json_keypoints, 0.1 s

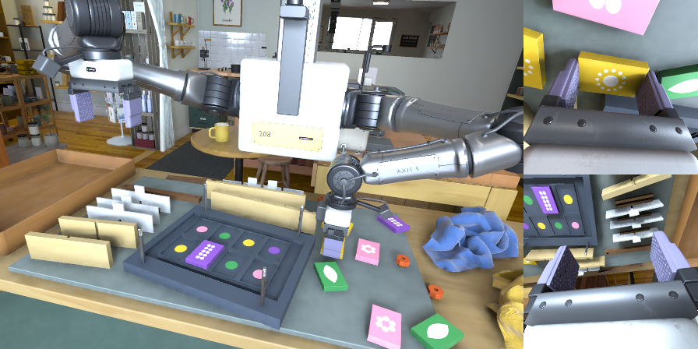R 460 -300 311, 0 0 -100, 0 -100 0, 94. L 333 161 35, 0 0 -100, 100 -10 0, 72. Base. Camera 967 102 454, -90 -17 -39, -21 98 6
{"right": {"points": [459.8, -299.6, 431.2, 459.7, -242.6, 311.2, 459.6, -356.6, 311.2]}, "left": {"points": [333.9, 161.1, 154.7, 379.2, 156.7, 34.5, 287.6, 165.6, 34.9]}, "base": [0.0, 0.0, 0.000]}

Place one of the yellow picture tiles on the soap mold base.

{"right": {"points": [459.9, -299.4, 431.3, 459.9, -242.4, 311.3, 459.8, -356.4, 311.3]}, "left": {"points": [334.5, 161.7, 186.7, 375.2, 157.9, 66.5, 292.8, 166.0, 66.9]}}
